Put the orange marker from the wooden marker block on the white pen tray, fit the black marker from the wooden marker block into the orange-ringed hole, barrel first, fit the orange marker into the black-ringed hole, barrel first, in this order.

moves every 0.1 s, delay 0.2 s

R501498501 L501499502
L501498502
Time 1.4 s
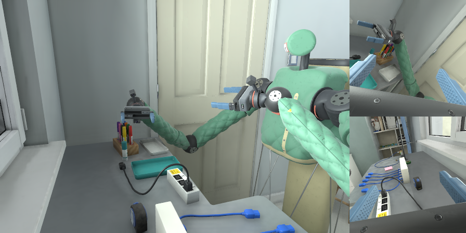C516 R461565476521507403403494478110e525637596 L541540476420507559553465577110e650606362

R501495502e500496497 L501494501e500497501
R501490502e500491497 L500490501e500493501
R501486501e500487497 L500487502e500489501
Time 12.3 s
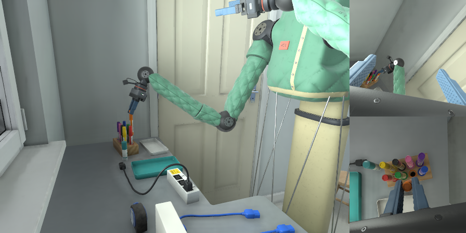C516 R444575546462590478450500587016e574590559 L541460475420507559553464577110e650526362

R543522511e540517504
R529523508e530512506
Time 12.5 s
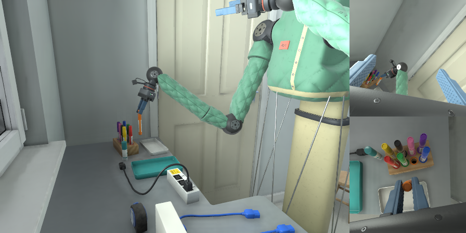C516 R453577548462590478450500587016e579593559 L541460475420507559553464577110e650526362

R516521505e518510514
R506512503e506505512
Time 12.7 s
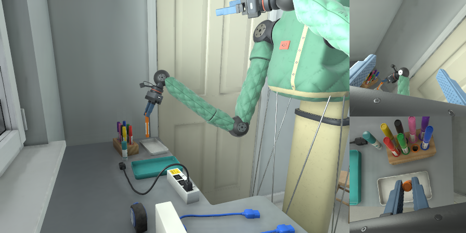C516 R463583550462590478450500587016e591598561 L541460475420507559553465577110e649526362

Re500501506
hold
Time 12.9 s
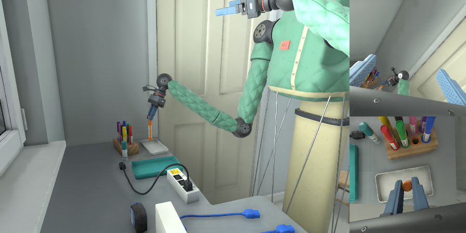C516 R464586551462590479450500587016e594600564 L541460475420507559553464577110e649526362

hold
hold
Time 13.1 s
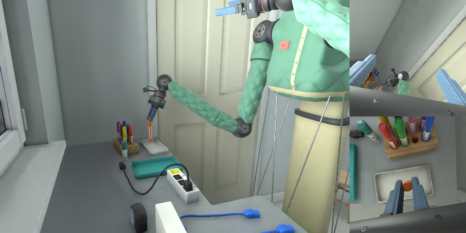C516 R464586551463590478450500587016e594600564 L541460476420507559553464577110e649526362

R501499501
R501503501
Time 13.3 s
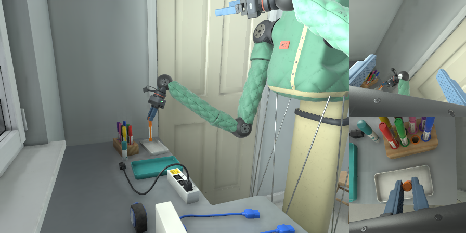C516 R464586551462590478450500587016e594600564 L541460475420507559553464577110e650526362

R500509501
R500513502
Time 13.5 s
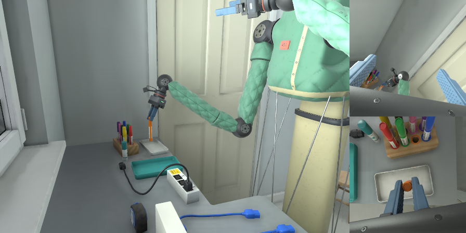C516 R464587551463590478450500587016e594600564 L541460475420507559553464577110e650526362

R500514502
R501512501
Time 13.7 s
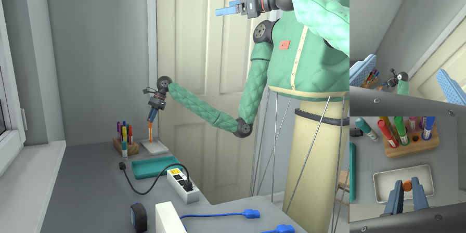C516 R464590551463590478450500587016e595600564 L541460475420507559553464577110e649526362

R501507501
R501503501500500500516
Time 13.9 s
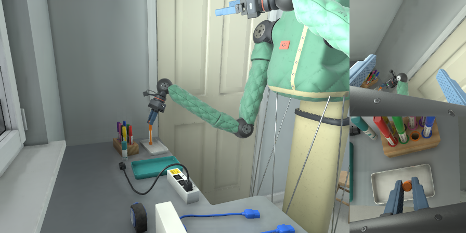C516 R464593551463590478450500587016e597600564 L541460475420507559553464577110e649526362

hold
hold
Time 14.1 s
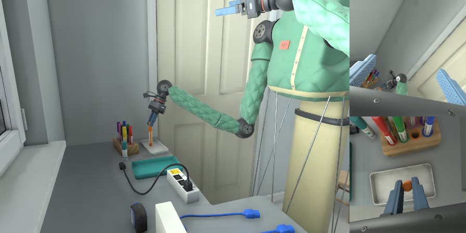C516 R464594551463590478450500587016e597601564 L541460475420507559553464577110e650526362

hold
hold
